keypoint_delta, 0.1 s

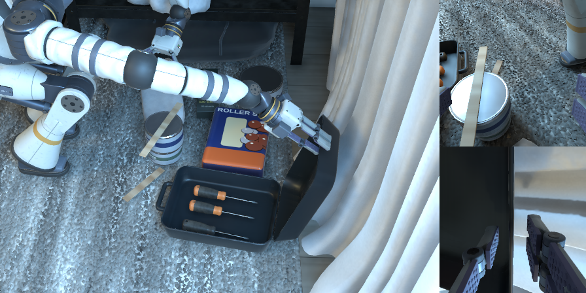R 257 1087 1030, 80 58 -17, 57 -82 -12, 30. L -206 1220 1450, -37 50 -79, -90 3 44, 120. Camera 1471, 0 73 68, 100 -1 0

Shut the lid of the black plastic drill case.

R499503499502500500501499500 L500500500500499500500499501
